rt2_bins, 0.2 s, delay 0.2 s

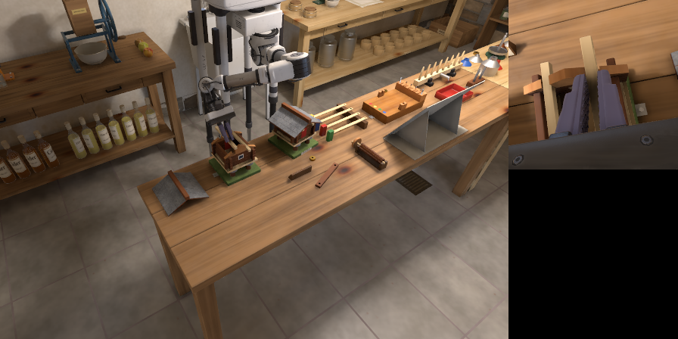R 560 -381 1018, 66 0 -75, 0 -100 0, 11. Base. Camera 1518 -877 1873, -61 39 -69, 54 84 0

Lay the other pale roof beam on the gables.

0 129 128 120 127 127 130 255 128 128 128
